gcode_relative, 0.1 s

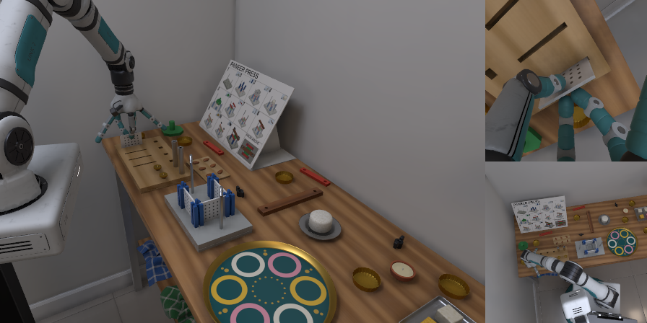R 267 547 887, 0 0 -100, -27 96 0, 12, tips 0 -14 147, 112 -36 129, 8 11 147, -8 12 147, -113 -37 129. Base. Camera 340 -638 1416, 24 84 -49, 96 -26 3

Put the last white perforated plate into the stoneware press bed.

G91 G1 X0.0 Y0.0 Z-1.7 A0.0 B0.0 C0.0 S3.4
M100 (thumb) 0.0 1.7 0.0
M100 (ring) 1.2 -0.6 -0.5
